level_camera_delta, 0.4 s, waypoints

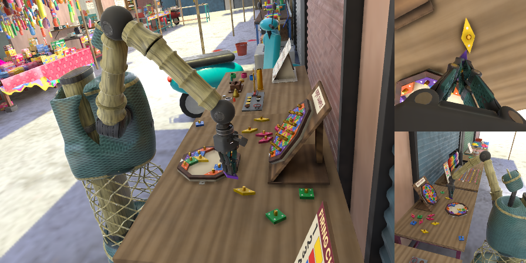R 29 624 1005, 0 100 0, -78 0 -62, 6. Base. Camera 707, -6 41 91, 99 15 0

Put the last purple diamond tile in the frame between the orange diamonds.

R387499580501477500494 B500500500
